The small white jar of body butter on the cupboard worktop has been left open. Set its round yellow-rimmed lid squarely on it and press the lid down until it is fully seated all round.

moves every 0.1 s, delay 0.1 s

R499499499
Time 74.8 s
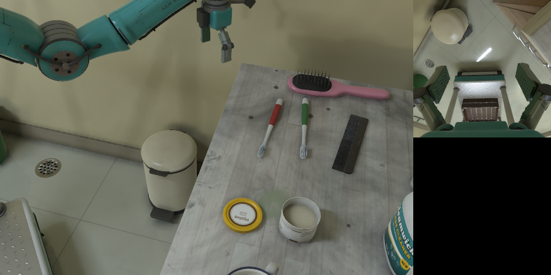C546 R506652478500600500549500413096

R501496496501501498500
R504491490503502494500
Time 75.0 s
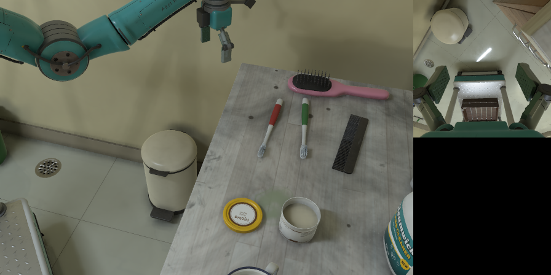C546 R506652478500600500549500413096

R508483480505504491500
R512475469505507490500
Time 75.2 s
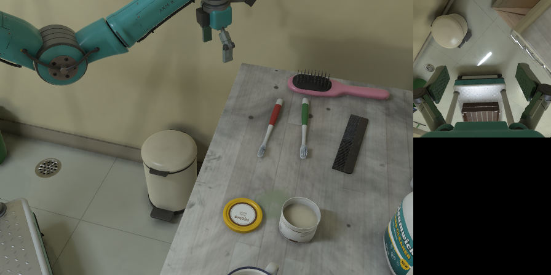C546 R508649475506600503547500412096

R514470462505509490500
R514471458504509491500
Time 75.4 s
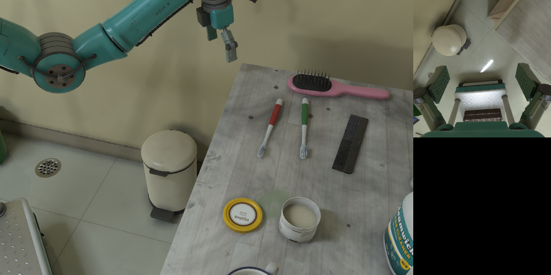C546 R511643467514599506541500409096

R514476455502509493500
R513481453501509495500
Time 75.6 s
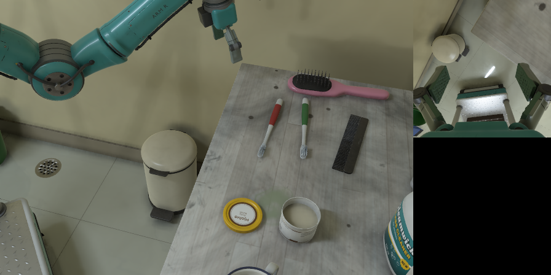C546 R515636455522597508533500406096

R512486450501509496500
R510490449501509497500
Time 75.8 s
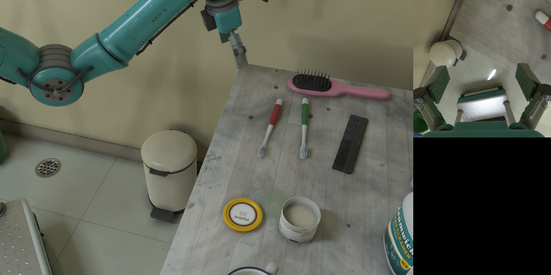C546 R517634447525597507528500404096

R508493448500509498500
R507495448500509498500
